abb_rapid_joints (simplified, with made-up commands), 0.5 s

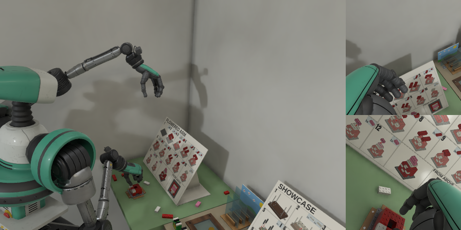R joints 5 14 -28 126 -23 -94 55, 432 -153 65, 10 -1 -100, 86 -50 9, 13, tips 15 27 124, 15 67 125, 6 44 70, -10 41 61, -22 41 55. L joints 125 -11 -81 36 111 -79 26, 510 -197 499, -27 -22 -94, -82 57 10, 45, tips 15 -17 124, 21 -77 125, 4 -77 125, -13 -77 122, -28 -80 109. Torso joints 267. Base. Camera -427 -862 878, 79 47 -38, 52 -85 3
T_ROB_R: MoveAbsJ [5.3,14.1,-27.5,125.9,-22.8,-94.3,54.8], v10, fine, tool0;
T_ROB_R: g_MoveTo 13.2;
T_ROB_R: Set_thumb [15.0,27.1,124.1];
T_ROB_R: Set_index [15.2,66.6,124.9];
T_ROB_R: Set_middle [6.1,43.9,69.9];
T_ROB_R: Set_ring [-9.7,41.2,60.9];
T_ROB_R: Set_little [-22.0,41.0,55.2];
T_ROB_L: MoveAbsJ [124.8,-11.4,-81.3,35.5,111.4,-78.7,26.0], v10, fine, tool0;
T_ROB_L: g_MoveTo 44.9;
T_ROB_L: Set_thumb [15.2,-17.1,124.3];
T_ROB_L: Set_index [20.8,-77.1,124.9];
T_ROB_L: Set_middle [3.7,-76.8,125.0];
T_ROB_L: Set_ring [-12.9,-77.4,121.7];
T_ROB_L: Set_little [-27.9,-79.6,109.4];
Set_torso [266.9];
Set_base [0.0,0.0,0.0];

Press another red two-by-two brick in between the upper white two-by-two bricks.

T_ROB_R: MoveAbsJ [5.6,14.8,-28.8,125.5,-25.6,-93.2,55.4], v20, fine, tool0;
T_ROB_R: Set_thumb [15.2,27.7,124.2];
T_ROB_R: Set_index [15.1,66.3,124.8];
T_ROB_R: Set_middle [6.2,43.4,74.2];
T_ROB_R: Set_ring [-9.7,41.2,64.8];
T_ROB_R: Set_little [-20.8,39.1,59.2];
T_ROB_L: g_MoveTo 45.1;
T_ROB_L: Set_thumb [15.1,-17.2,124.3];
T_ROB_L: Set_index [20.8,-77.6,124.8];
T_ROB_L: Set_middle [3.7,-76.7,124.9];
T_ROB_L: Set_little [-28.0,-79.3,109.3];
